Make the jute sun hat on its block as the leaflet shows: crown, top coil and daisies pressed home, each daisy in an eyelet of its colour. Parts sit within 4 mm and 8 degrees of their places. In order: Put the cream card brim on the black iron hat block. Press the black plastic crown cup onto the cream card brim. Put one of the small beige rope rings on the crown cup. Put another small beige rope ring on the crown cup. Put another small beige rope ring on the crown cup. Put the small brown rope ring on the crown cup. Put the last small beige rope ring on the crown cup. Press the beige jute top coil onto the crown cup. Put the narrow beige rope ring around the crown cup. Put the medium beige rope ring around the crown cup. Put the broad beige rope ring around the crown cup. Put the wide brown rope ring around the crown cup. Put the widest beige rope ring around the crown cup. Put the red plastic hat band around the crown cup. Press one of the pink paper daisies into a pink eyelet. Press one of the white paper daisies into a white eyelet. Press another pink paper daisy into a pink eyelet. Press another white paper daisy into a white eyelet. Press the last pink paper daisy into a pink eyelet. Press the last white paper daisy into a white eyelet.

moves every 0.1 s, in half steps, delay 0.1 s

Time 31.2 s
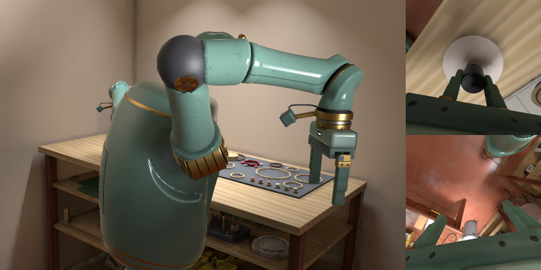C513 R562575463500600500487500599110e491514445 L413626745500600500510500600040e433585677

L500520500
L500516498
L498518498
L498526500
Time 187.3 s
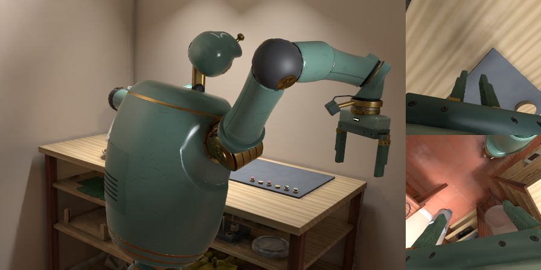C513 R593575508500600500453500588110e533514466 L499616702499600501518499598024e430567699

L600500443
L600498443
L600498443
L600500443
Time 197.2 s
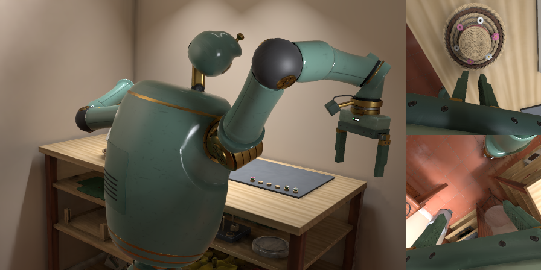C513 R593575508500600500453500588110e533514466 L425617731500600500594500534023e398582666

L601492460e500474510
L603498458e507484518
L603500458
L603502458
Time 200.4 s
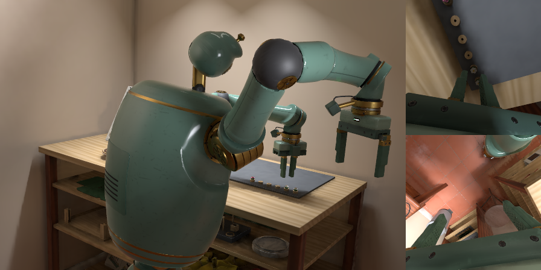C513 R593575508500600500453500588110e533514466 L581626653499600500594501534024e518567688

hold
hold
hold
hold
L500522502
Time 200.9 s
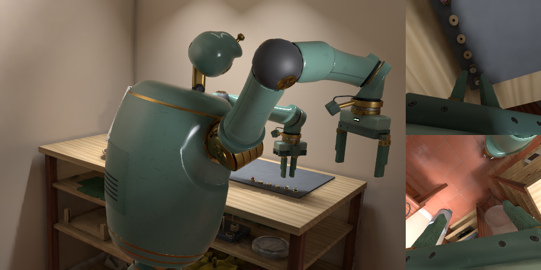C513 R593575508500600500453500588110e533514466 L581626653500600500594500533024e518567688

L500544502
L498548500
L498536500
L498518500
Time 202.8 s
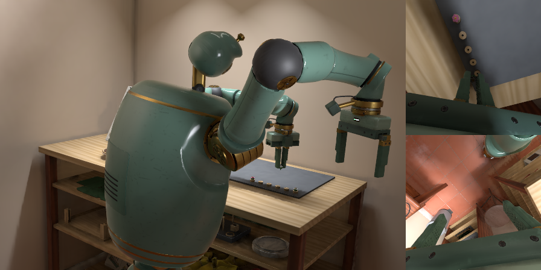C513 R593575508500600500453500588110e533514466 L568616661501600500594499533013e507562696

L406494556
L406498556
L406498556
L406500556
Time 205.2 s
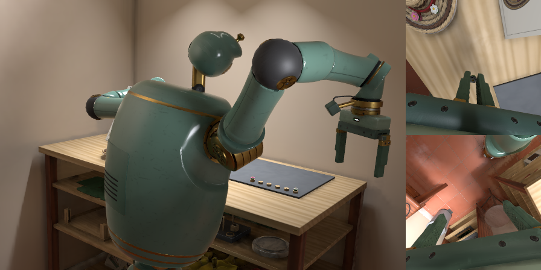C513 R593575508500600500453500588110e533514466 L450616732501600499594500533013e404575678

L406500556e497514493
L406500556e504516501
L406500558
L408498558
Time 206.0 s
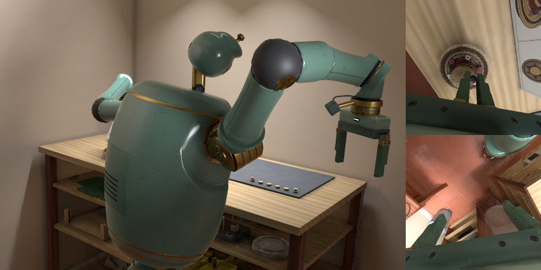C513 R593575508500600500453500588110e533514466 L412618755501600499594499533013e411578685

L482514509
hold
hold
hold
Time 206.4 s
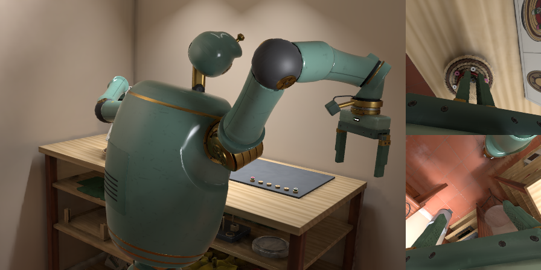C513 R593575508500600500453500588110e533514466 L409620756500600500594500533013e412579685

L500518500
L500536500
L500542500
L500536500
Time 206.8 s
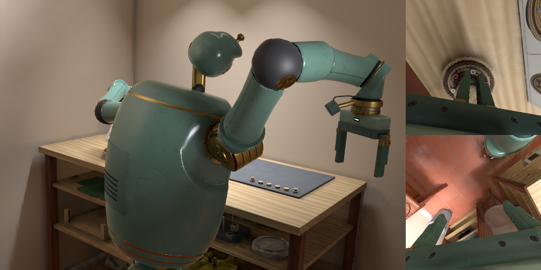C513 R593575508500600500453500588110e533514466 L410626756500600500594500533013e412581685

L498526498
L500516498
L500512500
L500512500
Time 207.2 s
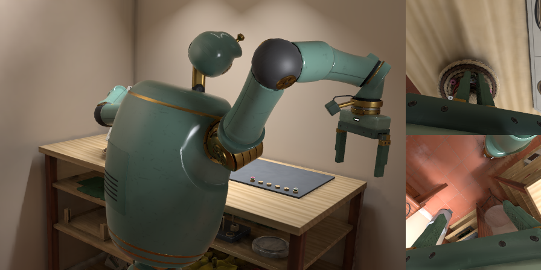C513 R593575508500600500453500588110e533514466 L410630756500600500594500533013e411582684

hold
hold
L498500500
L498494500e502504500
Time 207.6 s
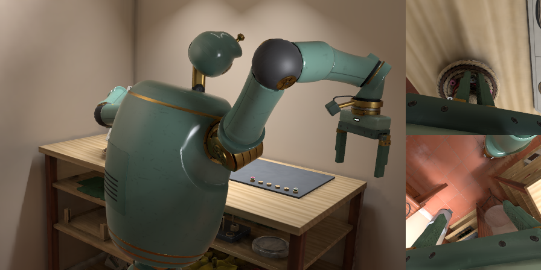C513 R593575508500600500453500588110e533514466 L410631756500600500594500533013e411583684

L500494500
hold
L500498500
hold
hold
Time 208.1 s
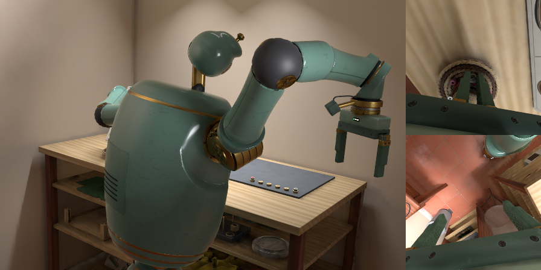C513 R593575508500600500453500588110e533514466 L410630756500600500594500533013e412583684

L500502500
L500506500500500500515
L500504500500500500508
hold
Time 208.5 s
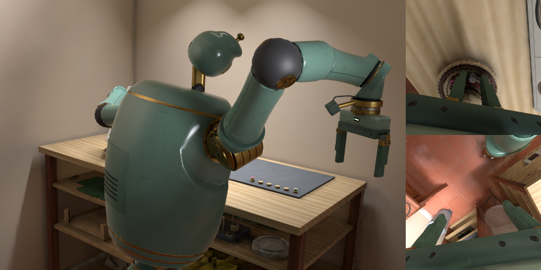C513 R593575508500600500453500588110e533514466 L410631756500600500594500533023e412583684

hold
hold
L498490500
L498480502
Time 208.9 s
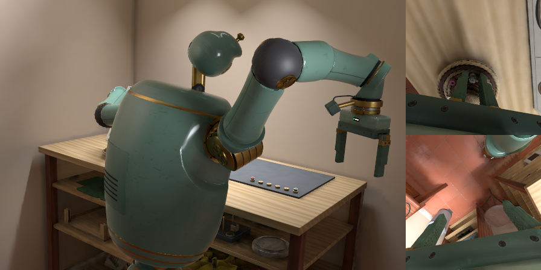C513 R593575508500600500453500588110e533514466 L409630756500600500594500533021e412583684

L500460502
L506444499500498500500
L532444483500492500500
L561454465500488500503
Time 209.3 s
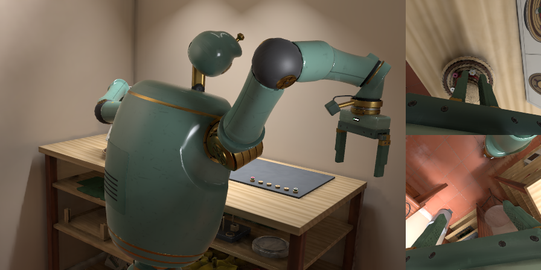C513 R593575508500600500453500588110e533514466 L412620755500600500593500536021e410579684

L580472452500484500500e473496473
L589490445498480500500e478498478
L592500444496480497500
L594502444496480497500
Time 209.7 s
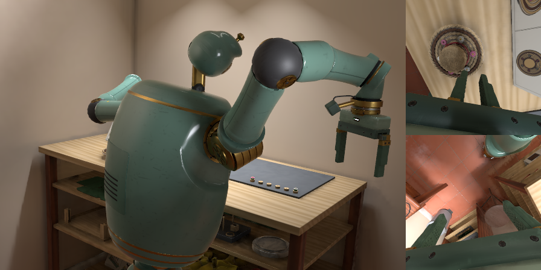C513 R593575508500600500453500588110e533513466 L431616745499600501588500548024e405578678

L594502444498480498500
L594502444498482498500e500484502
L594500444498482498500e506488509
L593500446498480498500e510484514
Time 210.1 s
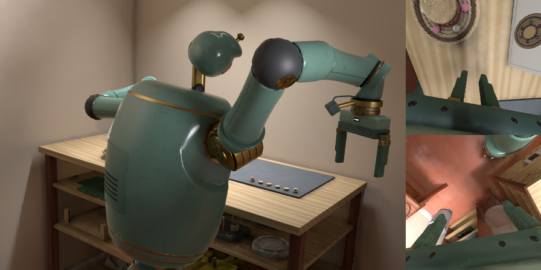C513 R593575508500600500453500588110e533514467 L451616733500600501580500560024e405574678

L594500444498480498500e516482521
L594500444498480500500e523480529
L594500444498480500500e528482534
L591502446498480498500e536484537
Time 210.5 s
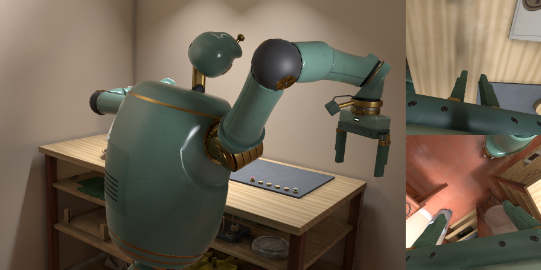C513 R593575508500600500453500588110e533514466 L471616721499600501570500571024e409570684

L591502446498480498500e541488540
L594500444498482500500
L594500444498482500500
L591500446498480498500
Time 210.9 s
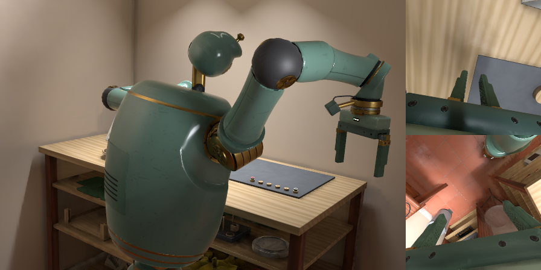C513 R593575508500600500453500588110e533514466 L493616708499600500558500581024e421567694

L591500446500480498500
L591500446500482500500
L593500446500482500500
L591500448498480498500
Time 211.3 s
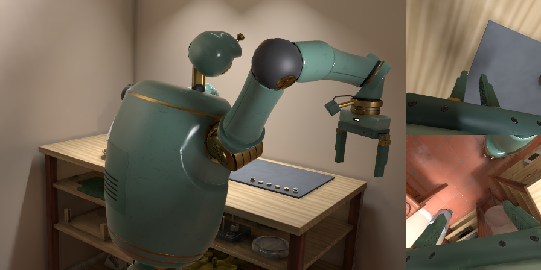C513 R593575508500600500453500588110e533514466 L511616698499600501547500588024e439567703

L591498448498480498500
L591498448500480498500e606494520
L591500446500482498500e608490512
L591502446500480498500
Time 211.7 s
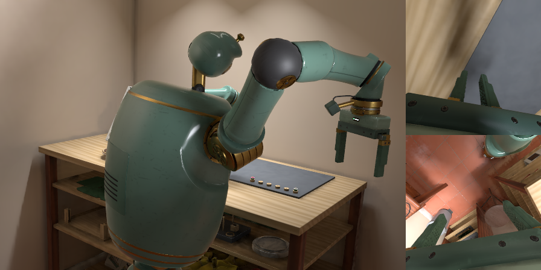C513 R593575508500600500453500588110e533514467 L531616686500600500534500594024e462566708

L589510447500476500500
L586518451500476500500
L570538460500486498500
L548550472
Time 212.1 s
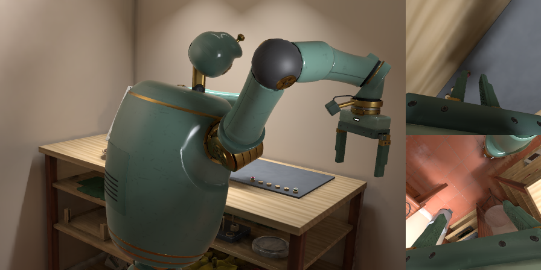C513 R593575508500600500453500588110e533514467 L549621676499600500520500598024e483567706

L523536488
hold
hold
hold
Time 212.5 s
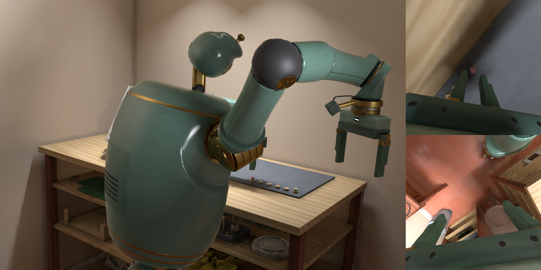C513 R593575508500600500453500588110e533514467 L552626674500600500519500598024e487569705

L500500500
hold
L498512500
L498534500
L498546500
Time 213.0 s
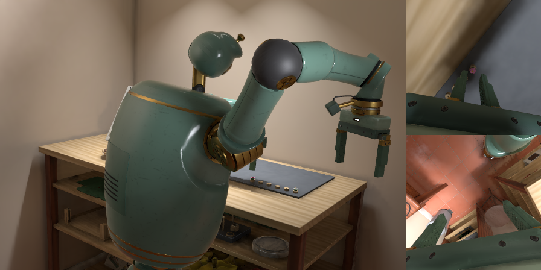C513 R593575508500600500453500588110e533514466 L552628674500600500519500598024e487571705

L500542500
L500528500
L498512500
hold
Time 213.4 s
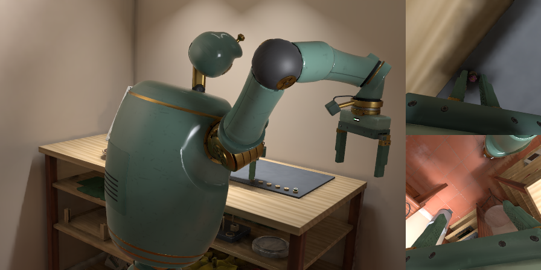C513 R593575508500600500453500588110e533514466 L552636674500600500520500598024e487574705

hold
L500498500498498500476
hold
L498500500500500500500
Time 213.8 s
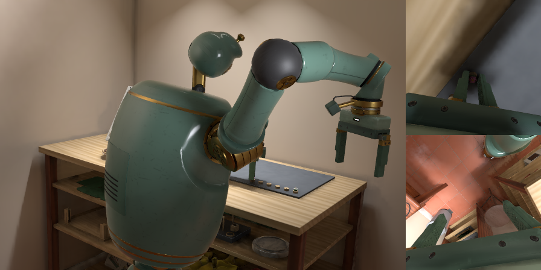C513 R593575508500600500453500588110e533514467 L552636674500600500519500598013e486574705

hold
hold
L500498498
hold
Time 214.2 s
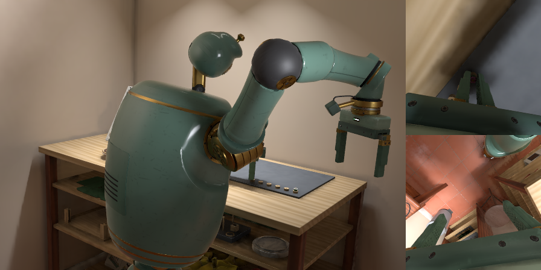C513 R593575508500600500453500588110e533514467 L552636674500600500519500598013e486574705

hold
hold
L500478500
L498454502
L484428507
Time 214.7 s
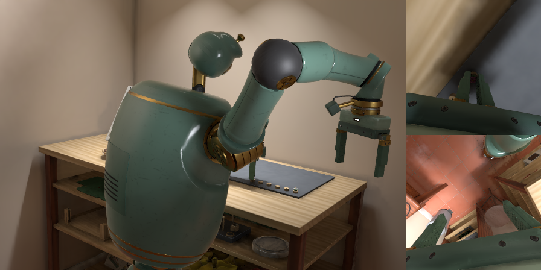C513 R593575508500600500453500588110e533514467 L552633674500600500519500598013e486572705

L469414515
L442430528
L419458540
L406480546
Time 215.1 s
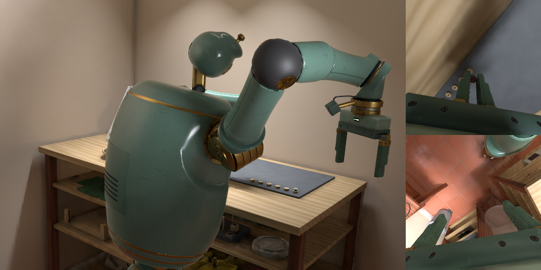C513 R593575508500600500453500588110e533514466 L543618679501600500519500598013e473565708

L402492547
L400498549
L400500549
L400502549
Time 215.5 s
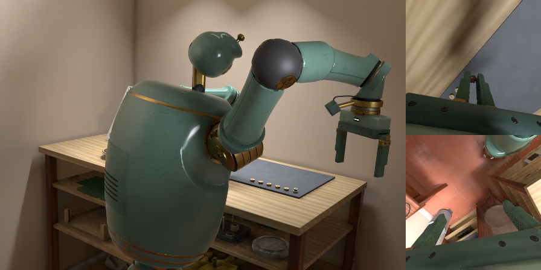C513 R593575508500600500453500588110e533514466 L522616689501600500519500598013e448566706

L400502549
L400500549
L400498549
L401500549
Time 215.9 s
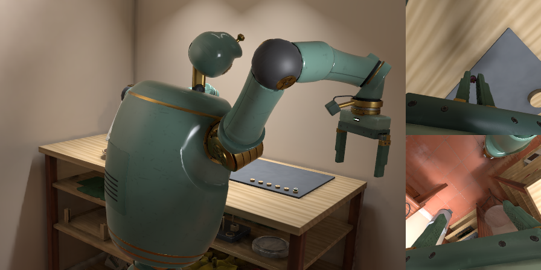C513 R593575508500600500453500588110e533514466 L501616699501600500519500598013e426567697

L401500549e421510445
L400500549e429514442
L400500549e436514441
L400500549e449514446
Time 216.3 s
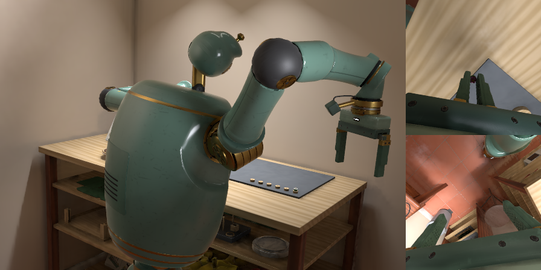C513 R593575508500600500453500588110e533514466 L480616710501600499519500598013e410569684

L401500549502498500500e456514449
L401500549e466518455
L400500549e474516463
L400500549e480516468
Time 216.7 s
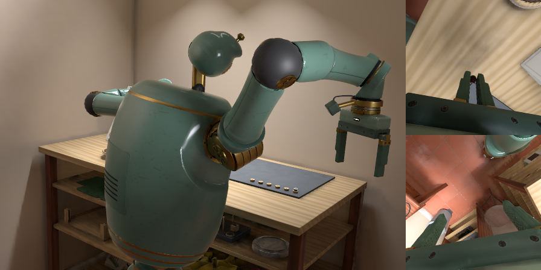C513 R593575508500600500453500588110e533514466 L459616720501600500518500598013e402573674

L400498549e484512475
L400500549e491516482
L400500549e496518489
L401500549e502516500
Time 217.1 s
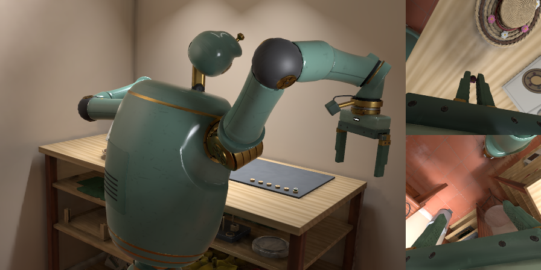C513 R593575508500600500453500588110e533514467 L437616730501600500518500598013e399577670

L401498551e505514505
L400500549e510512512
L401500549e516512521
L406506548e521512528
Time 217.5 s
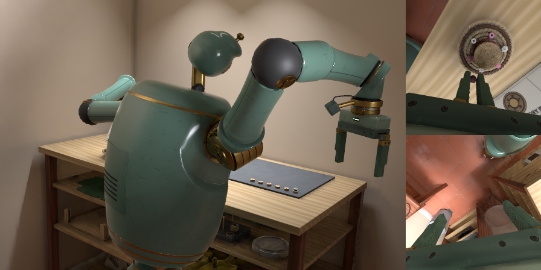C513 R593575508500600500453500588110e533514466 L416616741502600499518500598013e402579673

L415512541501498504500e523508531
L447516525e519508520
L482512509
L498506502
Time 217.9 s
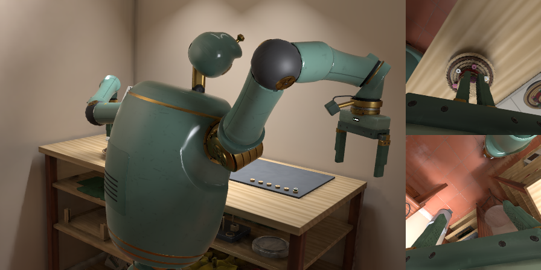C513 R593575508500600500453500588110e533514467 L402619748501600499518501598013e405581677

hold
hold
hold
L500518500
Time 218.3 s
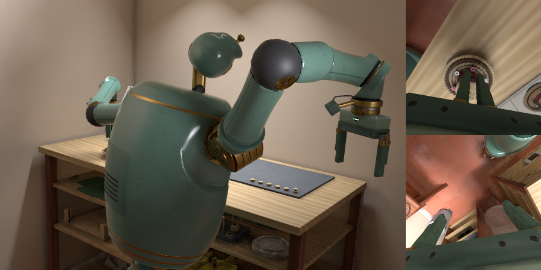C513 R593575508500600500453500588110e533514467 L402620748500600500518500598013e405581677

L498536500
L498540502
L500536502
L500526500
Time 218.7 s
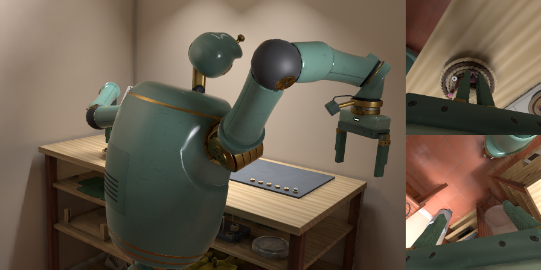C513 R593575508500600500453500588110e533514467 L402628748500600499518501598013e406585677

L500516498e503516494
L498512498
L498512500
L500508500
